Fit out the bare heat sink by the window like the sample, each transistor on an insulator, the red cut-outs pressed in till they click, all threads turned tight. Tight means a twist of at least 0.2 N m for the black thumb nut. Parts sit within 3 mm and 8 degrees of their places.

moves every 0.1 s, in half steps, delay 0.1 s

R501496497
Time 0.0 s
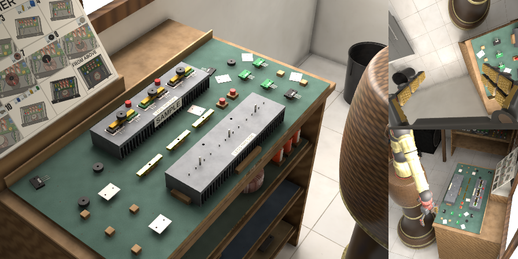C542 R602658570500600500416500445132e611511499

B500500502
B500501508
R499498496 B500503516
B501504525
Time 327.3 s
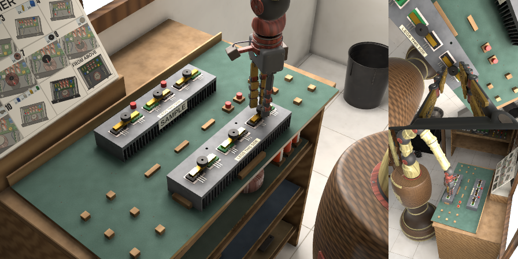C542 R535701492501600500444501583031e575548444

R502496499498382501500
R502496499500382500500
R502496499500384500500
R502498499498384501500
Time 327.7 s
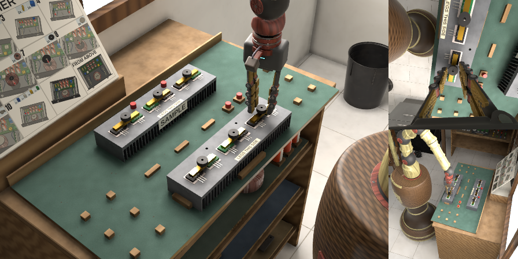C542 R535701492501600500403501525031e575548444

R502498499498384501500
R502498499498384501500
R501496497498382501500
R501496497498382501500
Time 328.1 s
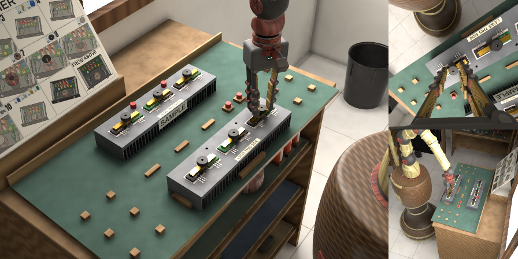C542 R535701492501600499421500438031e574548444

R501496497500384500500
R502496499500384500500
R502498499498384501500
R502498499498384501500
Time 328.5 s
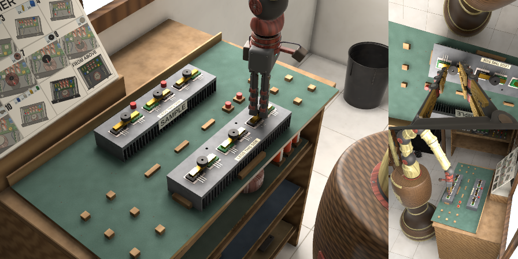C542 R535701492502600499491500400031e574548444

R503498497498382501500
R503496497498382501500
R503496497498384501500
R502496499501384502500
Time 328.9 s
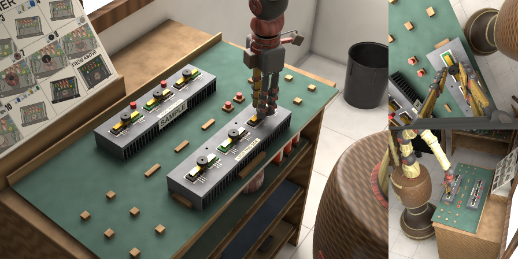C542 R535701492502600499558499419031e574548444

R504496499501384502500
R504496499498382501500
R504498499498382501500
R502498499498384501500
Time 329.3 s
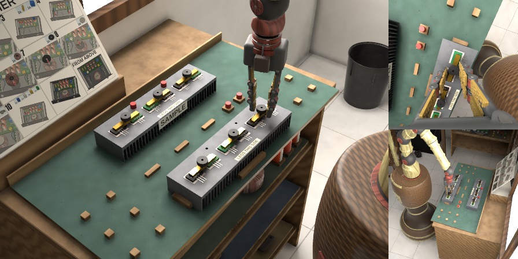C542 R535701492501600500599499488031e574548444

R504496499500392500469
R504496499500432500500
R501496497500484500500
R501498497500546500500
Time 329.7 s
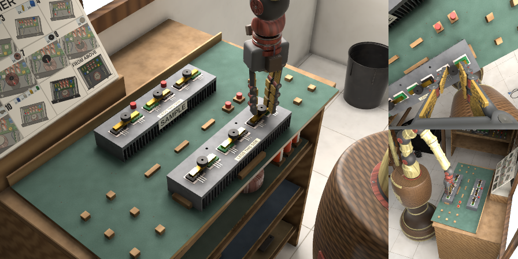C542 R535701492501600500595499532024e575548444

R502498499503590501500
R500498500503614501500
R500496500502618499500
R500496500500618500500
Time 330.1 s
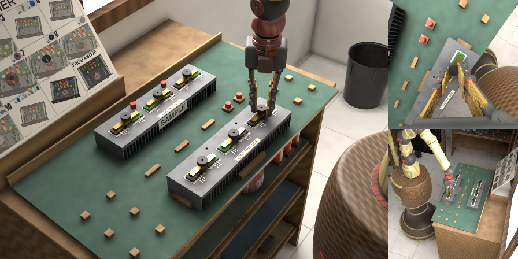C542 R535701492501600500594499466023e574548444

R500496500500618500500
R502496499502618499500
R502496499502618499500
R502496499502618499500
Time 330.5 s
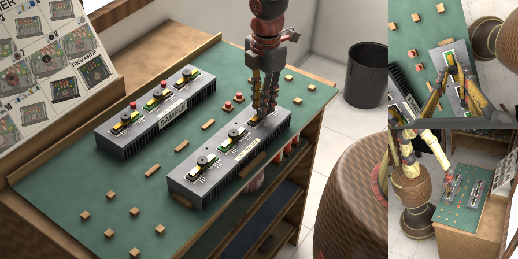C542 R535701492502600500539499408023e574548444

R502496499503618501500
R502496499503616501500
R502496499503616501500
R502496499502618499500
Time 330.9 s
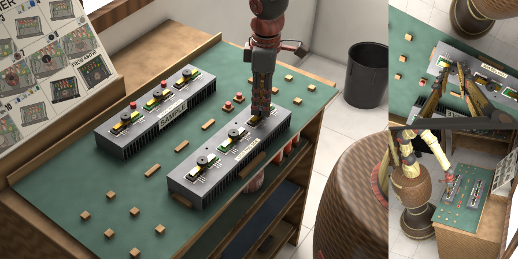C542 R535701492501600499460500408023e574548444

R502496499502618499500
R502496499502618499500
R502496499502618499500
R502496499502618499500
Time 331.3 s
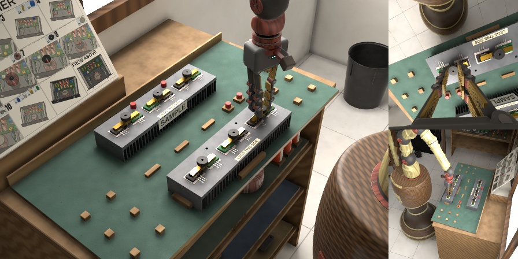C542 R535701492501600499403501477023e575548444

R502496499502618499500
R502496499502618499500
R502496499502618499500
R502496499502618499500
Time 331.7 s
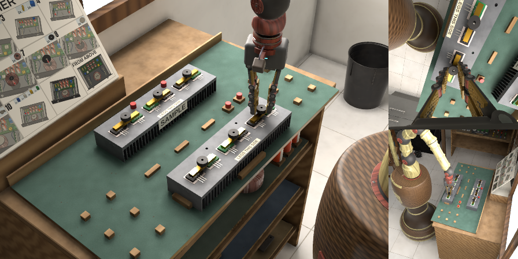C542 R535701492501600499417501555023e575548444

R502496499502618499500
R501496497502620499500
R502496499502620499500
R502496499502620499500
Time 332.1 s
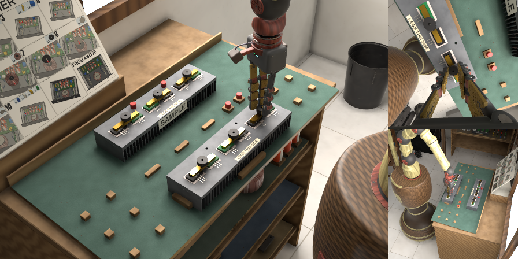C542 R535701492501600499474501597023e575548444

R502496499502612499500
R504496499502574499500
hold
hold
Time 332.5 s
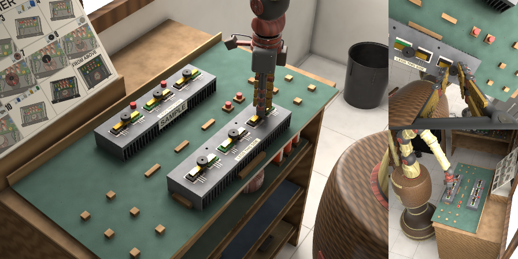C542 R535701492501600500526500597023e575548444

R504496499500502500500
hold
R504496499500506500500
R504496499500516500500
R504496499500518500500
hold
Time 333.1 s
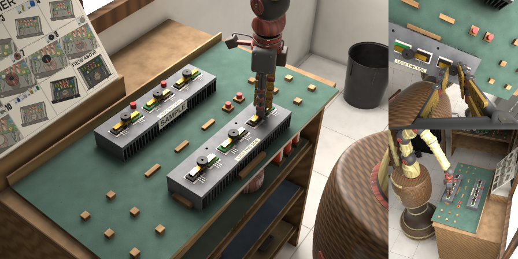C542 R535701492501600500533500594023e575548444

hold
hold
R504496499500502500510
R504496499500502500508
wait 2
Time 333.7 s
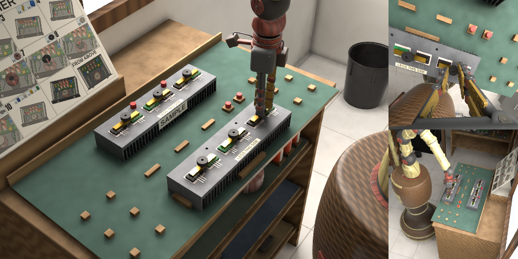C542 R535701492501600500534500594023e575548444

hold
R502496499
hold
hold
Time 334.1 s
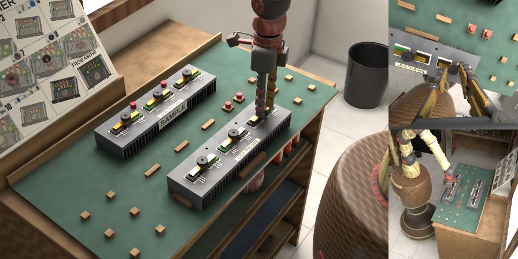C542 R535701492501600500535500594031e575548444

hold
hold
R504484499
R501470502500500500491
R487460516
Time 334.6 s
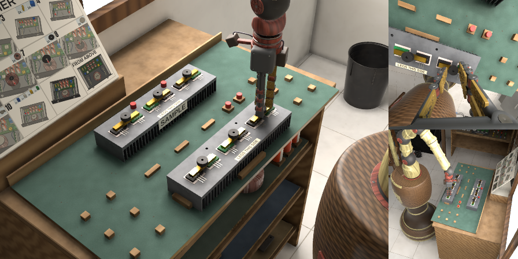C542 R535698492501600500535500594031e576547442

R471462535
R452480558
R442504570
R441528573501500502500
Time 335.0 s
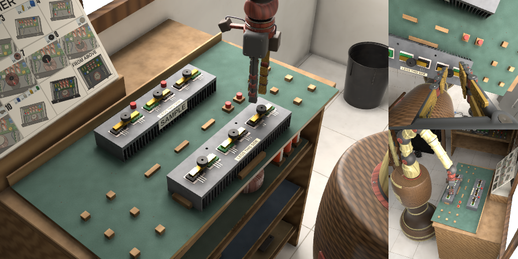C542 R528694500501600499535500594024e571549448

R447542566
R461554550
R474558532
R489548515
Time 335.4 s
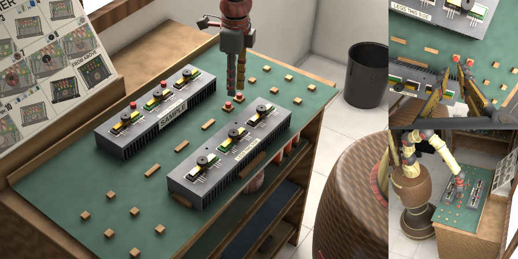C542 R517705513501600499535501594022e562559459

R498534505
R502514499
hold
hold
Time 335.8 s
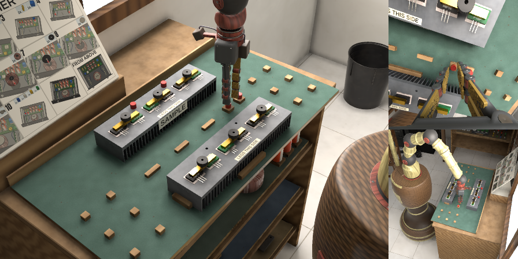C542 R516710514501600499535500594022e560561462

hold
R502498499
R502500499
R503506501
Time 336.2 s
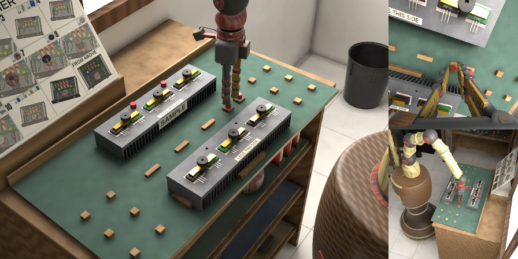C542 R516711514500600500535500594022e560561462

R503512501
R502518499
R501516497
R501512497
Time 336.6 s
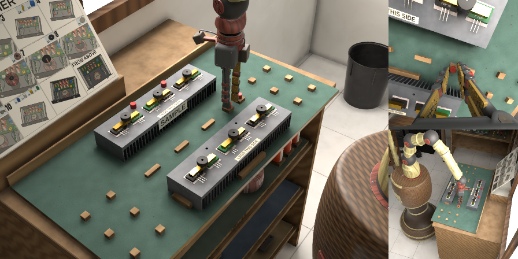C542 R516714514500600499535500594022e559564463

R502506499
hold
R504496499501502502500
R504494499501502502478
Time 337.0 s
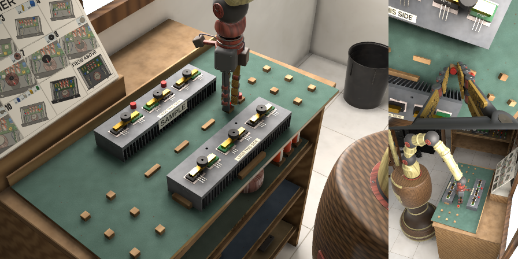C542 R516715514500600500535500594022e558564464

hold
R502498499
hold
hold
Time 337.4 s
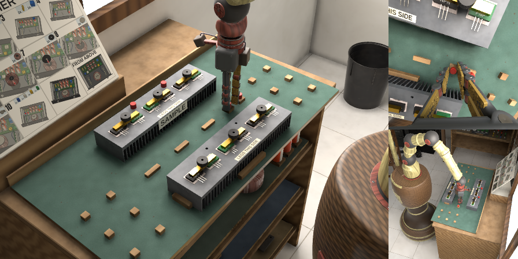C542 R516715514500600500535500594021e558564464

hold
hold
hold
hold
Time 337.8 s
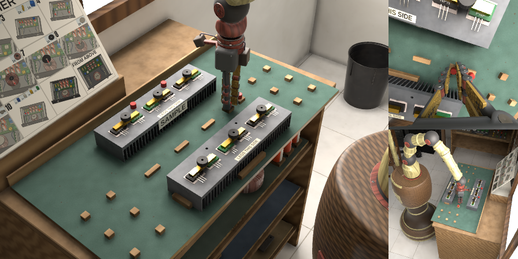C542 R516715514500600500535500594014e558564464

hold
hold
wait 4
R501484497
R501468497
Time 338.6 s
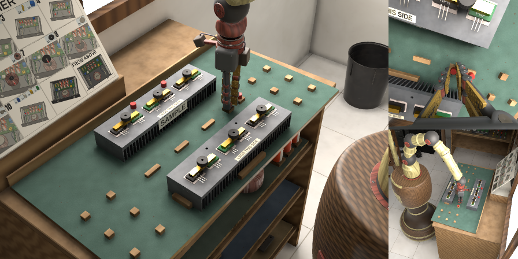C542 R516715514500600500535500594013e559564464

R502448488
R506438476
R508436454
R509442434
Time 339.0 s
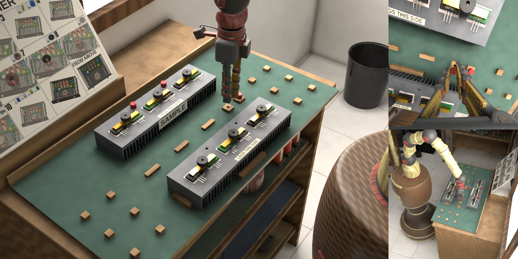C542 R517704510499600500535500594013e563556456

R510458416499500498500
R510474412
R510494416
R509508430
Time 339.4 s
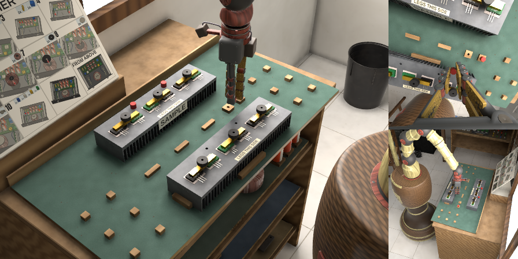C542 R518698495500600501535499594013e567550445

R507518452
R505516474
R505510490
hold
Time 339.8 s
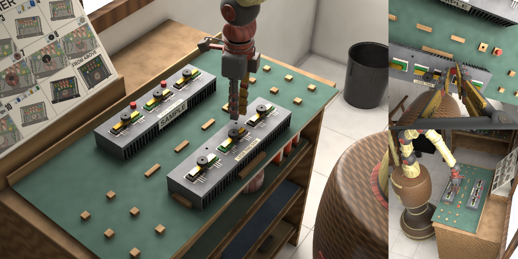C542 R519702487500600500535500594013e567550443

hold
hold
hold
R502498499499500498500
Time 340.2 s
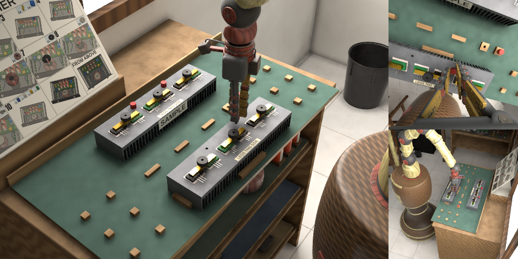C542 R519702486500600500535500594013e567550443

R502502499500500494500
R500506500500500494500
R499506498500500496500
R501506497
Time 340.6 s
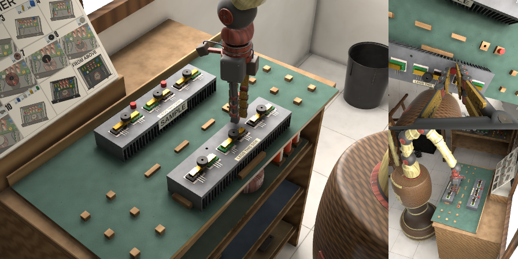C542 R519703487504600499535499594013e564552444

R504506499
R504508499
R504512499
R504514499
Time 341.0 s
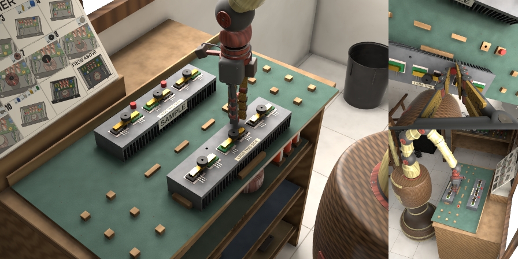C542 R519704486504600500535499594013e564552445

R506516498
R506516498
hold
hold
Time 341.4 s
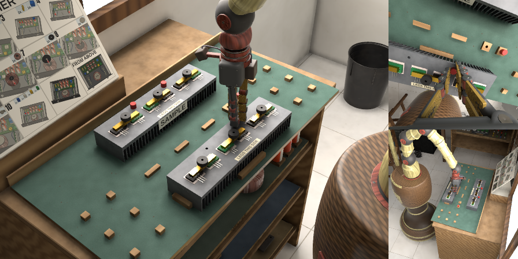C542 R519706486504600500535499594013e563553445

R504504499
R502500499500500500510
R502498499500500500506
hold
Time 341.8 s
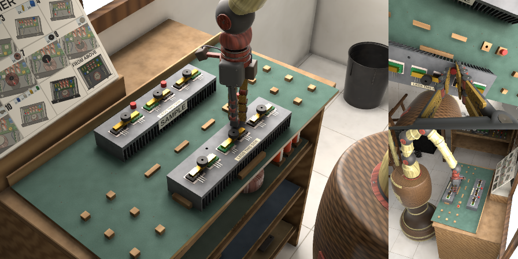C542 R519706486504600499535499594013e563553445

hold
hold
hold
hold
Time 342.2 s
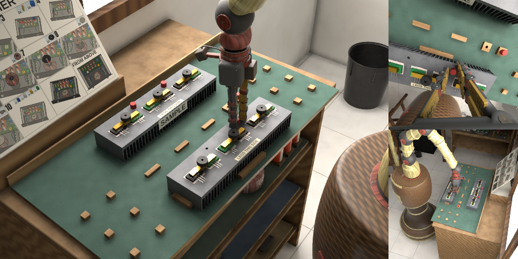C542 R519706486504600500535499594019e563553445

hold
R502482499
R502466499
R503460507
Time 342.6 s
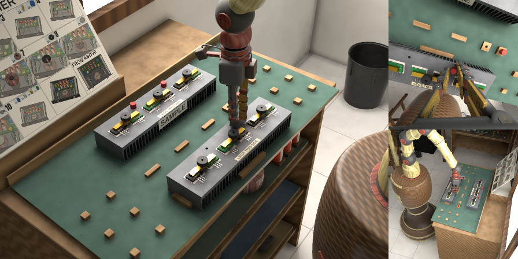C542 R519702487504600500535499594019e565551444

R507468517500498500503
R509476544501494502500
R512484568499490503500
R516494588499488503500
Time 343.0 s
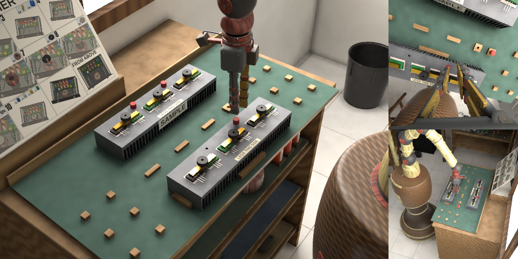C542 R520698494503600500532499595019e567550446

R517504597501486502500
R518514600501486504500
R518524594501486504500
R514538580503488501500
